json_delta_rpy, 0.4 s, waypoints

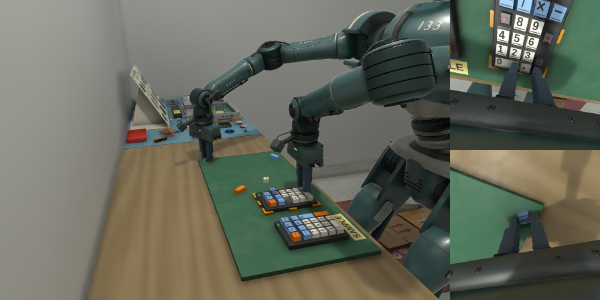R 552 -343 27, -4 -3 -100, 56 -83 0, 18. L 346 -19 50, -5 0 -100, -1 -100 0, 22. Base. Camera 709 652 447, -20 -91 -37, -97 23 -3

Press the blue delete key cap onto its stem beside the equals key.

{"right": {"position": {"x": 0.0, "y": 0.1, "z": 3.0}, "grip": 0.10}, "left": {"position": {"x": 0.8, "y": 0.6, "z": 1.1}, "rotation": {"roll": 0.4, "pitch": -0.6, "yaw": 0.0}, "grip": 0.28}, "base": {"forward": 0.1, "left": 0.0, "turn_left": 0.0}}
